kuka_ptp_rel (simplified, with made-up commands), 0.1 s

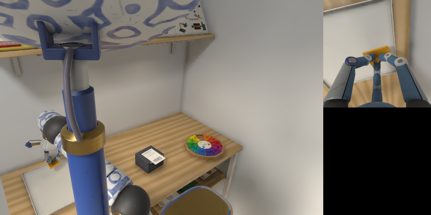R joints -19 62 -30 60 35 58 30, 699 64 87, 13 6 -99, 73 -68 5, 8, tips 0 -13 146, 10 6 146, -10 6 146. Torso joints 514. Base. Camera -322 242 856, 67 -59 -44, -64 -76 5

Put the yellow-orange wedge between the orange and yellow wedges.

GRIP(0.0)
